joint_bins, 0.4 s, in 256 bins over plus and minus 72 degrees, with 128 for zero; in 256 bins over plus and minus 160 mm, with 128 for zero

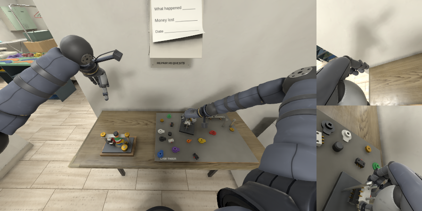R joints -57 121 10 99 27 4 53, 518 -397 939, 17 -14 -98, 73 69 3, 29, tips 15 24 124, 21 69 126, 4 67 125, -12 63 122, -28 64 109. L joints 89 19 -62 89 53 -101 57, 610 51 1243, 0 0 -100, -100 0 0, 96, tips 15 12 123, 21 -106 124, 4 -106 125, -13 -107 122, -28 -104 102. Torso joints 790. Base. Camera 130 -30 1511, 71 -27 -65, -35 -94 0

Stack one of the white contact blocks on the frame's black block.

119 126 136 125 127 127 126 36 128 128 128 128 128 128 128 128 128 128 128 128 128 128 128 128 128 128 128 128 128 128 255 128 128 128 128 128 128 128 128 128 128 128 128 128 128 128 128 128 128 128
